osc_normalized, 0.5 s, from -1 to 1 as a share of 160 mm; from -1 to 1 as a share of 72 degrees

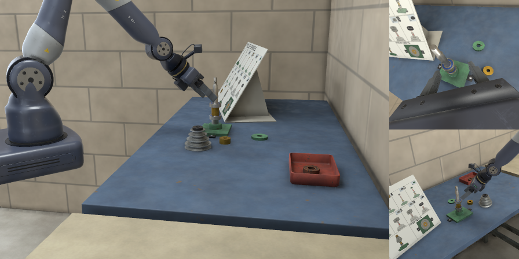R 580 -89 132, 71 -12 -70, -16 -99 1, 69. Base. Camera -176 -1168 382, 53 81 -27, 84 -55 -1

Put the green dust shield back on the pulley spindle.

[0.240, -0.533, -0.225, 0.002, -0.001, -0.104, -0.25, 0.000, 0.000, 0.000]
